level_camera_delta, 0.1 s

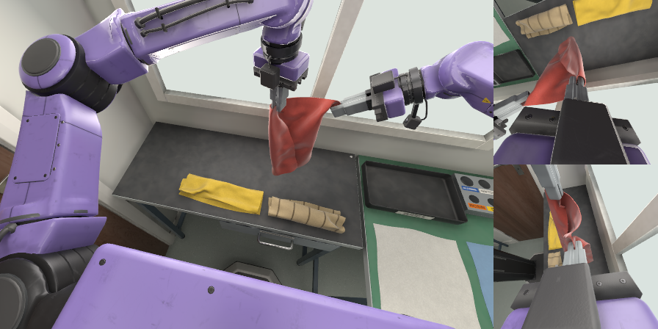R 217 343 369, -77 60 21, 23 -5 97, 2. L 75 327 371, 11 99 5, -79 6 61, 2. Base. Head 12 58. Camera 1478, 0 85 53, 100 0 0

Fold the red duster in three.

R516463489499500490498 L510530495500500500498 B500500500
